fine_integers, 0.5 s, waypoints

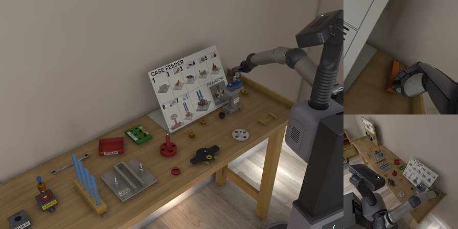R 703 -88 43, 2 17 -98, 100 -9 0, 7, tips 13 29 104, 20 47 105, 5 49 105, -9 34 53. Base. Camera -691 887 1079, 74 -32 -60, -41 -91 -3
70250,-8755,4289,-22300,-20335,-2004,658,1302,2911,10400,1982,4732,10528,463,4927,10533,-858,3396,5282,0,0,0

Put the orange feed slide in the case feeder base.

69875,-10782,6789,-23358,-21380,-4035,0,1377,3757,10125,1889,4305,10404,457,4325,10231,-858,3399,4951,-25,-3,1
